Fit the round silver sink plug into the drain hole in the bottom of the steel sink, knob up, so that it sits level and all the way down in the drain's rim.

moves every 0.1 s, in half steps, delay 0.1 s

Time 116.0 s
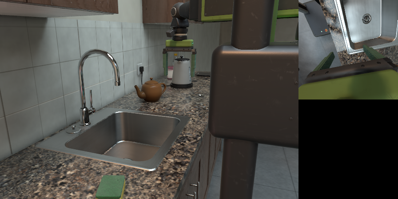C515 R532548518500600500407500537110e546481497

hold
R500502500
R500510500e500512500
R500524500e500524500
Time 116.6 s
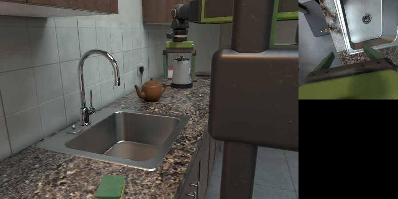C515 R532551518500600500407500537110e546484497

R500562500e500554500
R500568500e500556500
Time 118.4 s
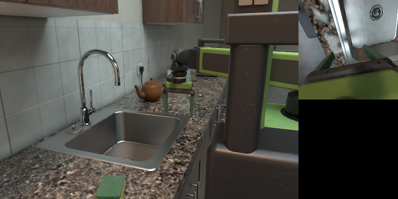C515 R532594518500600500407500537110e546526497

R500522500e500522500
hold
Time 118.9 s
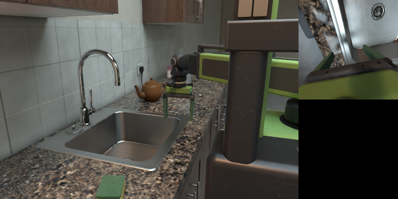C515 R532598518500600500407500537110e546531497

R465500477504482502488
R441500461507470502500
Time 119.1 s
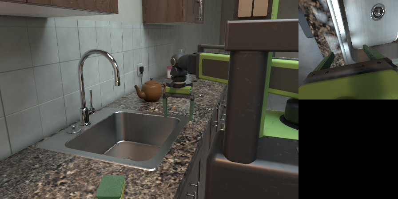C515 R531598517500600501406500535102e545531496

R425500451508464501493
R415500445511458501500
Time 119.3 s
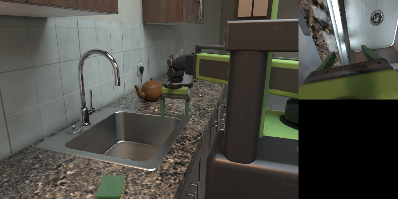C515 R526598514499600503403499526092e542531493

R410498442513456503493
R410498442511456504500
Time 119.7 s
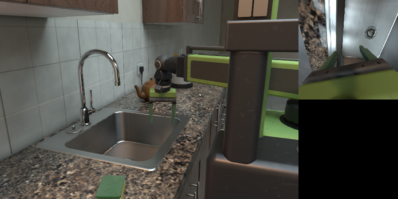C515 R509598503497599510400497497076e529531478

R401496447509456505492
R398496450511456507500
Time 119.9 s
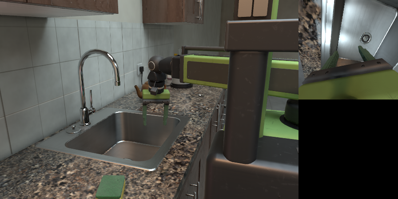C515 R500598498494599512401496484068e523531473

R394496451511456507492
R389494457511456507500
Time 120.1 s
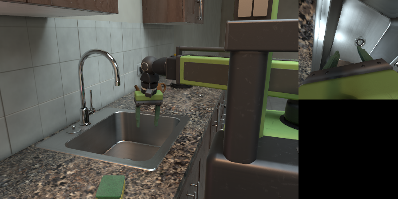C515 R494597495492599514403496474062e520531471

R383494462511456507491
R376492473511456507500
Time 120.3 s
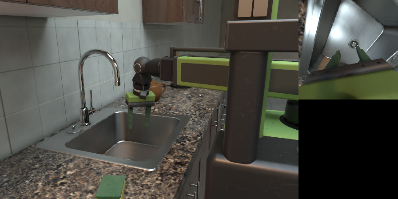C515 R484597491488598516408495462053e514531467

R371492483512458508495
R365492498511460509500
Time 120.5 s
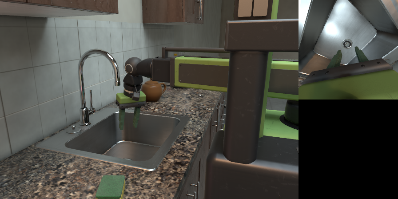C515 R474596489485597518413495450046e507531464

R366490511511462509500
R366490523511464509500
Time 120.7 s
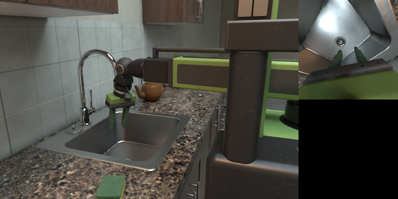C515 R462596489480596519420495440046e499531463

R368490535513466510500
R371488545513468510500
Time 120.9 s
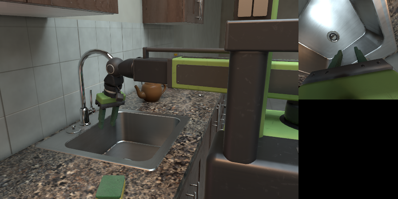C515 R451595491476595520427496432046e491531465

R373488551512470511500
R376486557511472509500
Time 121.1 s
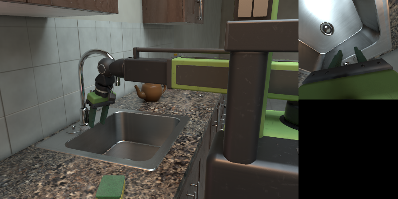C515 R440594494472594521434497425046e482531468

R380486559511472509500
R394486554511476509500
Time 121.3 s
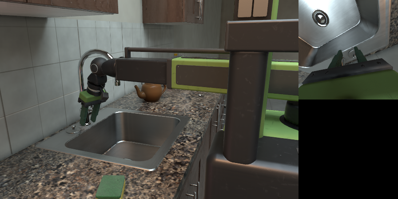C515 R426593500467592521442498418046e470531474

R413488546509480508500
R440492534508486506500
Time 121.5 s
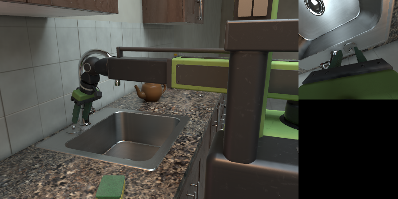C515 R420592503464591521447499415046e467531476

R461494525
R479496515503496503500
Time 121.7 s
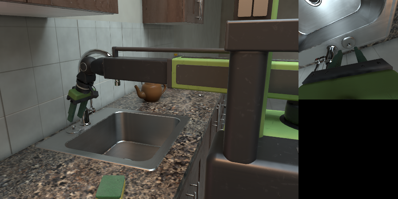C515 R415592506462590522450500413046e463531479

hold
hold
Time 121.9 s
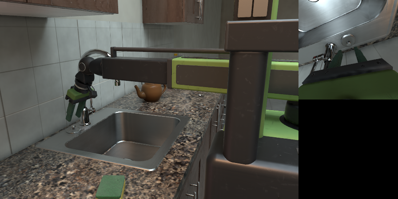C515 R413591508461590522451500413046e461531481

hold
R500500500
R500510500e500510500
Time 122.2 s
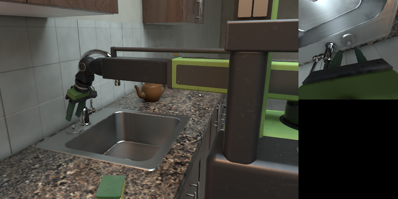C515 R413591508461589522451500413046e461531481

R500526500e500526500
R500544500e500542500
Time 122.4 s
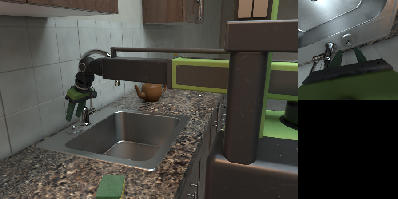C515 R413592508461590522451500413046e461532481

R500552500e500552500
R500548500e500548500
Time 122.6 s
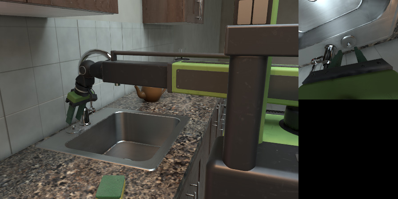C515 R413596508461590522451500413046e461535481

R500532500e500534500
hold
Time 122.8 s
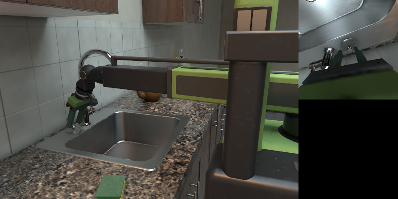C515 R413600508461590522451500413046e461539481

hold
hold
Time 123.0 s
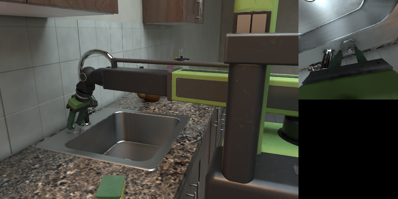C515 R413601508461590522451500413046e461541481

R500500497
R499500496
R498500494
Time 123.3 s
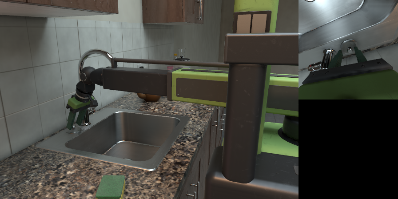C515 R413601507461590522451500413046e461541481

R496500493
R496500493
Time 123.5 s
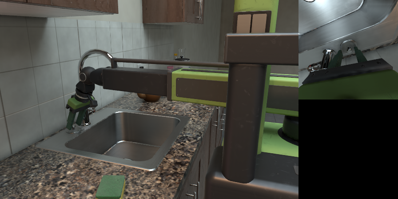C515 R413601507461590522451500413046e461541480

hold
R500500497
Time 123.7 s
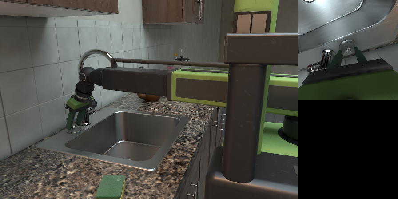C515 R412601506461590522451500413046e460541480

R500500500500500500460
R500500500500500500460
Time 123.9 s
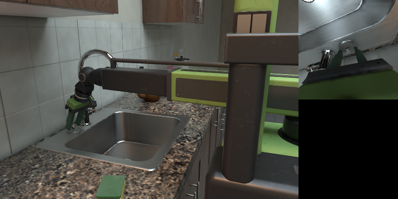C515 R412601506461590522451500413045e460541479

R500500500500500500462
hold
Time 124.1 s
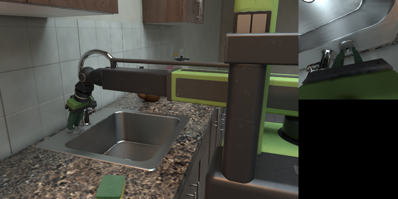C515 R412601506461590522451500413020e460541479

hold
hold
R500496500
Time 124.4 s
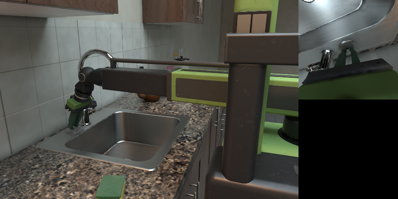C515 R412601506461590522451500413020e460541479

R500484500e501484502
R501470502e501470502
R501464502e501464502
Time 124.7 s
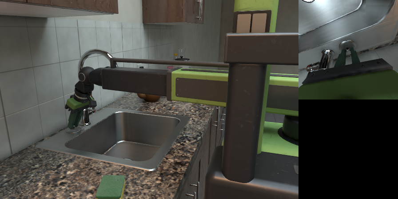C515 R412601506461590522451500413020e460541479

R501472502e501472502
R500486500
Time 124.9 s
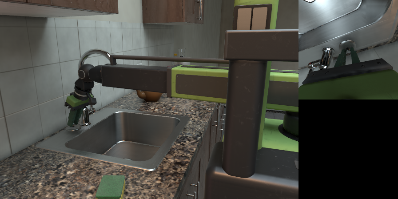C515 R412597506461590522451500413020e460536479

hold
hold
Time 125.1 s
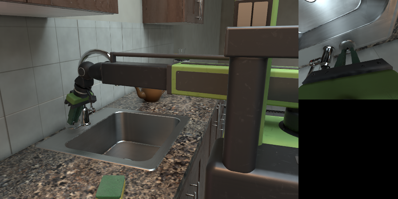C515 R412596506461590522451500413020e460536480

R522500489
R548500476
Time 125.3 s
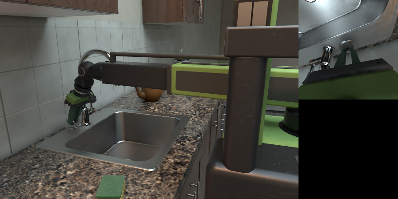C515 R412596506461590522451500413020e460536479

R584498461
R608498452
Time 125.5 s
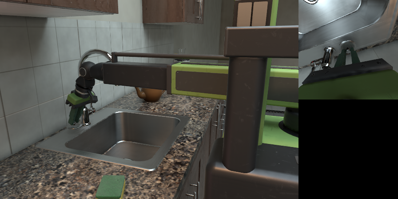C515 R417596504461589522451500413020e467536476

R625500453500502500500
R630500459
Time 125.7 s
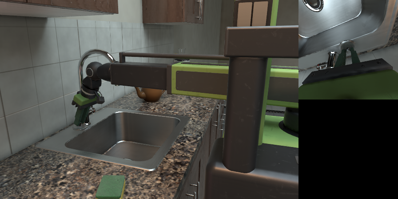C515 R424596500461589522451500413020e472536474

R634502474499506498500
R636502491499508498500
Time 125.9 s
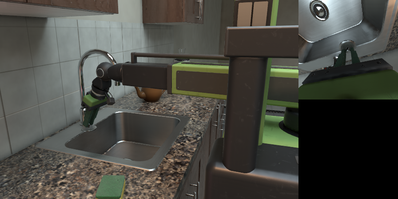C515 R437595496461589522451500413020e488536468

R633502516499514498500
R625502541499516498500
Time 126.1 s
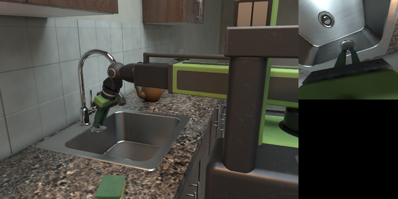C515 R446596495461589523449500414020e494536467

R601502559500516497500
R574502566500514497500
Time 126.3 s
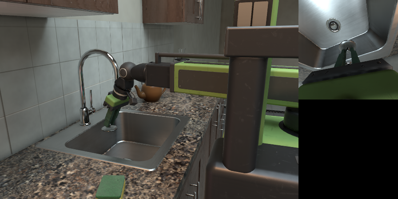C515 R460596498462589525444499417020e507536469

R543500558502512499500
R526500544
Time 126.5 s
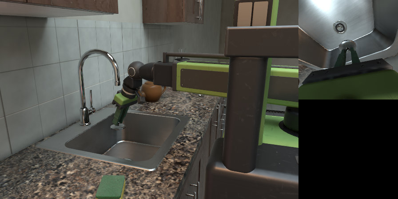C515 R465596503464590526442500419020e509536471

R512500524500506500500
hold
